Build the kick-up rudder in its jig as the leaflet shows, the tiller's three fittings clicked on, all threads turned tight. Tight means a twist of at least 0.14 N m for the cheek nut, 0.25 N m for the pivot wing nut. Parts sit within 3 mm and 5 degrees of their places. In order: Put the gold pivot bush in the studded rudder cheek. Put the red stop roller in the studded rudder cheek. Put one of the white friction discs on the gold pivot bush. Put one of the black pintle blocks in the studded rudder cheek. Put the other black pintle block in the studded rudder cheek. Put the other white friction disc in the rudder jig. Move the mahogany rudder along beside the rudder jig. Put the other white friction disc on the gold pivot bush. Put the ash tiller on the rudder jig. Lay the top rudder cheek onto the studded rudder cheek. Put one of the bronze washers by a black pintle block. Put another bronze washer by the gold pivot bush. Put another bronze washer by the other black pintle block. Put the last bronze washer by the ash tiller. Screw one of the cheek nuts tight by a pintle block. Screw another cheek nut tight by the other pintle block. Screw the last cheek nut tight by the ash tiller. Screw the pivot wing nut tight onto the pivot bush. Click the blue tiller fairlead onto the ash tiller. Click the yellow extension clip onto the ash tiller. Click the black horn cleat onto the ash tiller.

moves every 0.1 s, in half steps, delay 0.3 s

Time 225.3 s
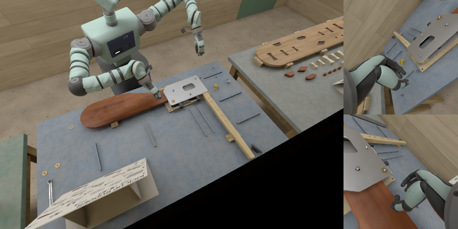C559 R473690395510599509564500423016t514519591i514559591m505537562e384644377 L540675470500600500453500588012t513473604i518448605m503449605e515625564

hold
hold
hold
hold
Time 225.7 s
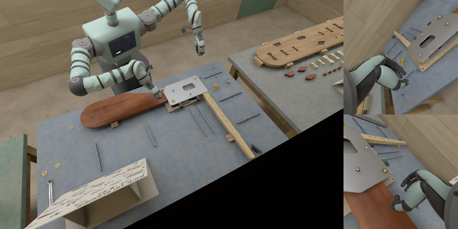C559 R471689396511599508564499423016t514519591i514559591m505537562e384643377 L537674471501600500453501588012t513473604i518448605m503449605e515625565

R469496494500502500500i500501500
R438496484498504501500
R415498477498504501500
R402498474499504503500
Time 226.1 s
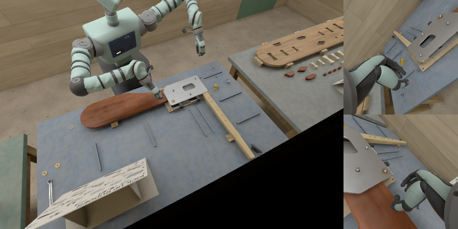C559 R470689395511599508564500423016t514519591i514559591m505537562e382643376 L538674471500600500453500588012t513473604i518448605m503449605e515625565

R397500472500506504500
R395500471500506504500
R393498472497506503500
R393498472497506503500
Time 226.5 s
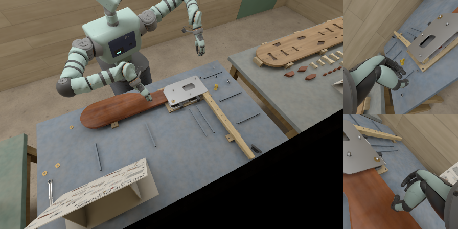C559 R453689390510599507561499421017t514519591i514560591m505537562e362641375 L538674471500600500453501588012t513473604i518448605m503449605e515625565

R395500471500506504500
R395500471500506504500
R395498471498506505500
R395498473498506505500
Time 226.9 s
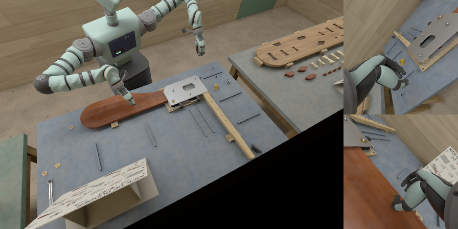C559 R427690383509599505557499418017t514519591i514560591m505537562e337636380 L538674471500600500453501588012t513473604i518448605m503449605e515625565

R395498473499506503500
R395498473499506503500
R397498472500506504500
R397500472500506504500e455462584
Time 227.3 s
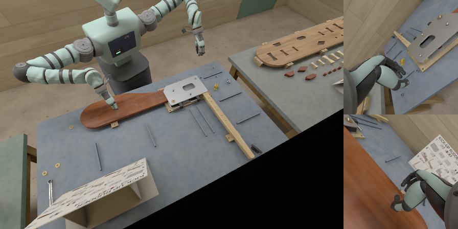C559 R407690377507600504554499416017t514519591i514560591m505537562e315627397 L538674471500600500453501588012t513473604i518448605m503449605e515625565

R397498472497506503500
R397498472497508503500
R395500473500508504500
R395500473500506504500e489478558
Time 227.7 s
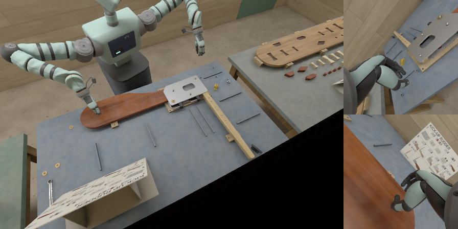C559 R384690370505600502551500414017t514519591i514560591m505537562e304617417 L538674471500600500453501588012t513473604i518448605m503449605e515625565

R397500472499506503500e491486548
R400502473499506503500e495490537
R405516475498504505500
R418530478498504505500
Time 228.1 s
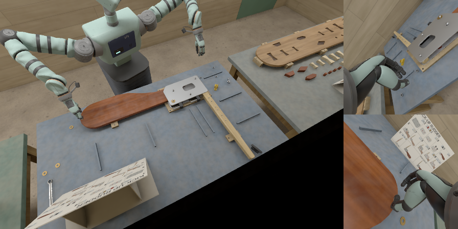C559 R361691364503600501546500411017t514519591i514560591m505537562e301612430 L538674471500600500453500588012t513473604i518448605m503449605e515625565

R446538487499504503500
R476540496
R493524499
R498506501
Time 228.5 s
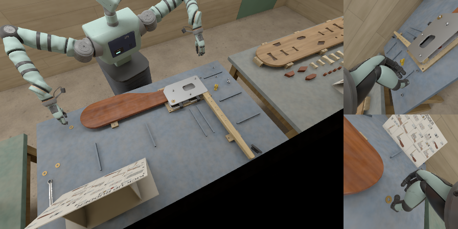C559 R342696358501600500543500409017t514519591i514560591m505537562e301612432 L538674471500600500453501588012t513473604i518448605m503449605e515625565

hold
hold
hold
hold
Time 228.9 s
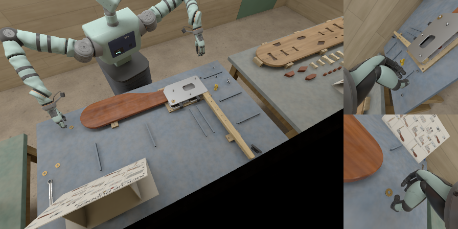C559 R340701358501600500542500409017t514519591i514560591m505537562e301613430 L538674471500600500453500588012t513473604i518448605m503449605e515625565

R498498501
hold
R502506499
R508520494499502503500
R509528491
R506530493
